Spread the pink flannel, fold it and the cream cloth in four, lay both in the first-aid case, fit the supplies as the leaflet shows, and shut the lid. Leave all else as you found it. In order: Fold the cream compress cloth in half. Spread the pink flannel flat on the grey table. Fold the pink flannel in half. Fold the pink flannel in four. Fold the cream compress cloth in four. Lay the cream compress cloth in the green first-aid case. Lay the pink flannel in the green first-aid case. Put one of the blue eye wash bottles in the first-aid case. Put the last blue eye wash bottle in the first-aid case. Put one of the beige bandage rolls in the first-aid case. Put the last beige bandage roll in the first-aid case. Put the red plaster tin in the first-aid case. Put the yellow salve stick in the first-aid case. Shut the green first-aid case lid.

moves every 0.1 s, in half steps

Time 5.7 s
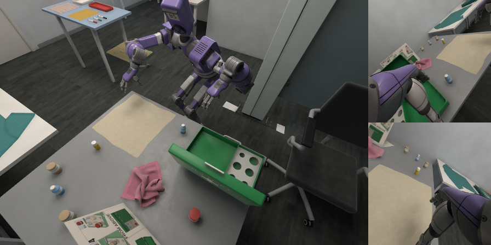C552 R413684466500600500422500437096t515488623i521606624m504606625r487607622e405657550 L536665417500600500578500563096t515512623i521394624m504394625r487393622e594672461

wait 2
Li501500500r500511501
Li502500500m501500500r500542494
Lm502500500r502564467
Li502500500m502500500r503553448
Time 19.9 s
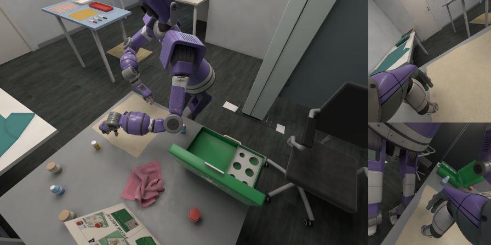C552 R436709461500600500583500445040t515519624i523574625m506574625r490540566e403654544 L391709392500600500591500459040t515481624i524426625m506425626r490460567e485664377

hold
hold
hold
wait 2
R502522500 L502520502
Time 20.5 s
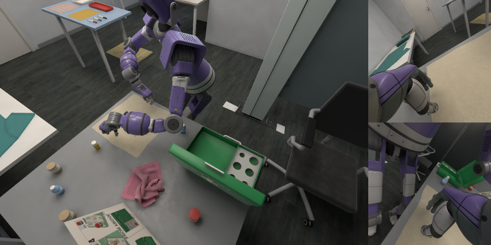C552 R436709461500600500583500445040t515519624i523574625m506574625r490540566e403654544 L391709392500600500591500459040t515481624i524426625m506425626r490460567e485664377

R502544500 L504542503500502500500
R504554501 L505554505
R504550501 L504550503
R502540502 L504542501
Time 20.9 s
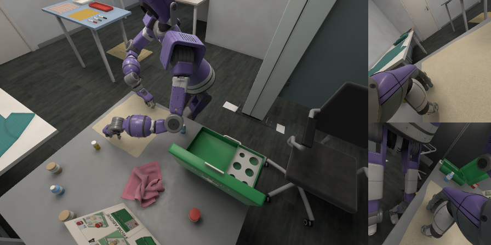C552 R437721462500600500583500445040t515519624i523574625m506574625r490540566e406658544 L392720393500600501591500459040t515481624i524426625m506425626r490460567e486666380

R500526500 L502528500
R500514500 L500516500
hold
Rt500506500i500499500m500498500r500500499
Rt500510499i500497500m500496499r500500497 Lm501500500
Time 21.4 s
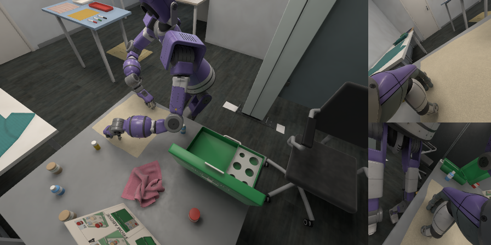C552 R437722462500600500583500445040t515518624i523574625m506574625r490540566e407659543 L392722393500600500591500459041t515482624i524426625m506426625r490460567e486667381

hold
Ri500496500r500500497
R498508500t500502500m500499500r500500497 Lt500499500m500499500
Rt500499501i500498500m500500501 Lt500498500
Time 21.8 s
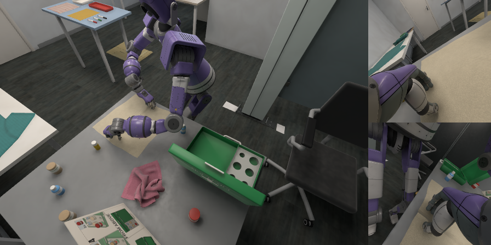C552 R437722461501600499583499445029t515527623i523571625m506570624r490540562e407659543 L392722393500600500591500459040t515481624i524426625m507426625r490460567e486667381

Rt500498501r500501497
Rr500501499
Rt500499500i500498500m500499500r500500501 Lt500497500i500502500m500502500
Rt501505500i500496500m500496500 Lt500495500i500505500m500504500
Rt501511497i500493499m500494498r500500499 Lm500505500
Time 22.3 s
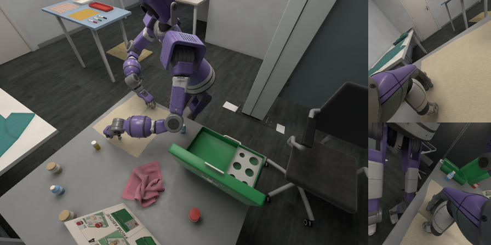C552 R437722461500600499583499445028t515527623i523570625m506570625r490541561e407659543 L392722393500600500591500459040t515481624i524426625m507426625r490460567e486667381

Rt501513497i499492499m500493498r500501497 Li500505500m500505500
Rt501512497i499493499m500494498 Lt500496500i500505500m500505500
Ri499495499m500496499r500501497 Lt500496500m500505500
Rt500504499i500496500m500496500 Lt500495500i500505500m500505500
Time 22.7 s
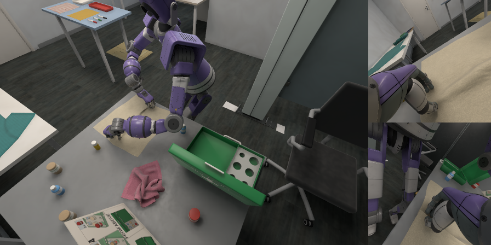C552 R437722461501600499583499445005t516541620i522561623m506562622r490542558e407659543 L392722393500600500591500459031t515479624i524433625m507433625r490460567e486667381

Rt500503500i500497500m500497500r500501498 Li500505500m500505500
Rt500503500i500497500m500497500 Lt500495500i500505500m500505500
Rt500503499i500498500m500497499 Lt500494500i500505500m500505500
Rt500503499i500497500m500497499 Li500505500m500505500
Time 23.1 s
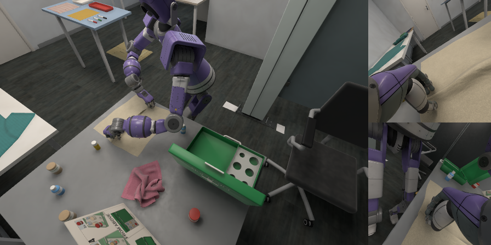C552 R437722461500600499583499445000t516544620i522557623m506558622r490543556e407659543 L392722393500600500591500459022t515476625i524438625m507439625r490460567e486667381

Rt500503499m500497500 Lt500494500i500505500m500505500
Lt500494500i500505500m500505500
Rt500503499i500498500m500498500 Lt500493500i500505500m500505500
Rt500504499i500497500m500498500 Lt500493500i500506500m500505500
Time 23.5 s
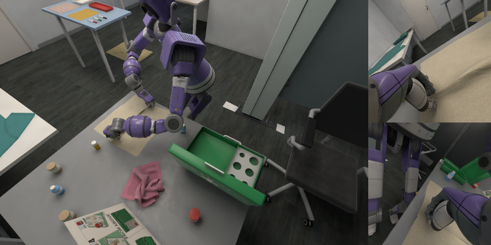C552 R437722461500600499583499445000t516545620i522555623m506555622r490543556e407659543 L392722393500600500591500459012t515472625i524444626m507445625r490460567e486667381

Rm500498500 Lt500492500i500506500m500505500
Rm500498500 Lt500492499i500506499m500505500
Rt501505499i500497500m500498500 Lt500491499i499506498m500505500
Rm500498499 Lt500492499
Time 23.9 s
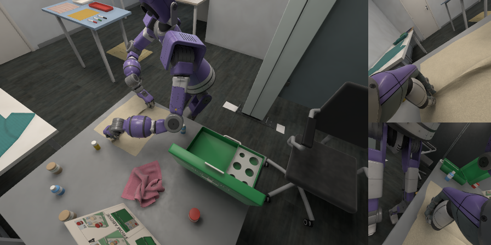C552 R437722461500600499583499445000t516545620i523555623m506554623r490543556e407659543 L392722393500600500591500459001t515467625i524451625m507451625r490460567e486667381

Rt501506498i500496499m500497499 Lt500496499i499500500m500501499r500500499
Lt501489497i499503500m499504498r500500498
Rt501507498i499496499m500497499 Lt502483494i498506498m499508496r500500497
Lt502480493i497509497m498509496r500500497
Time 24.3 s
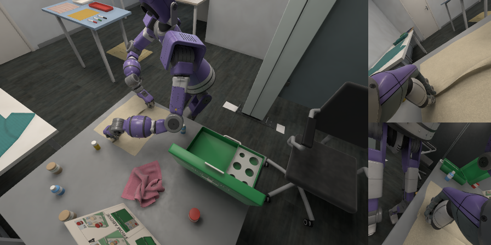C552 R437722461500600499583499445000t516545621i523554623m506553623r490543556e407659543 L392722393500600500591500459000t515465625i524452625m507452625r490460564e486667381

Lm498509495r500500497
Ri499495499m500497499 Lt502480493r500500497
Rt501508497m500496499 L502510500i498509496r500500497
Lr500500497
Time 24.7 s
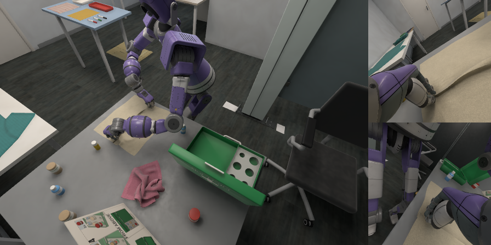C552 R437722461501600499583499445000t516545622i523553624m506552623r490543556e407659543 L392722393500600500591500459000t515464625i523451625m503455624r490460561e486667381

Lr500499497
Ri499495498m499496498 Lr500499497
Rt501509496
Lr500499498
hold
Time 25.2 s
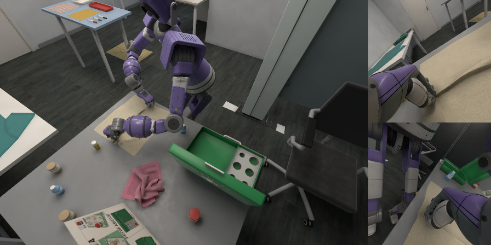C552 R437722461501600499583499445000t516545622i523553624m505551623r490543556e407659543 L392722393500600500591500459000t515464625i524451625m503455624r490458557e486667381

Lr500499499
Lr500499499
hold
Rt501509497
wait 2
R496504502 L502508500
R496490502 L502492500
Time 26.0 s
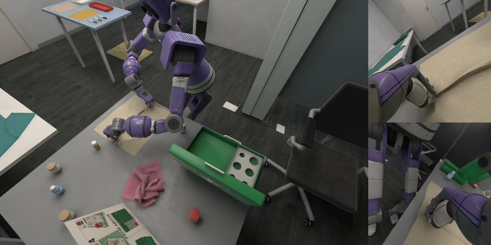C552 R437722462500600500583499445000t516546622i523554624m505552623r490543556e407659543 L392722393500600500591500459000t515463624i524452625m503455624r490457556e486667381

R498470500i499494498 L502474500
R500450498t501509496 L500450498
R504440499 L504438498
R506422497t499497502i501498501m501499502r500497510 L505420495
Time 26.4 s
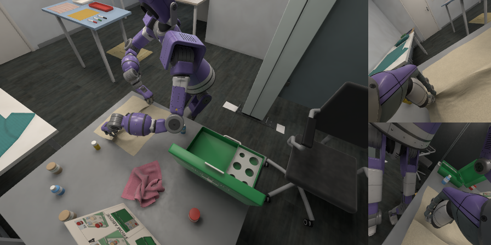C552 R437711461500600500583500445000t516546622i523554625m505552623r490543556e404656544 L392710393500600500591500459000t515463624i524452625m503455624r490457556e487664378

R505408495 L507408495
R507402495i501496500 L507402495
R509400495t500503499i499497499m500498499r500500502e470464484 L507400495
R509400495r500501498e467460478 L507398495
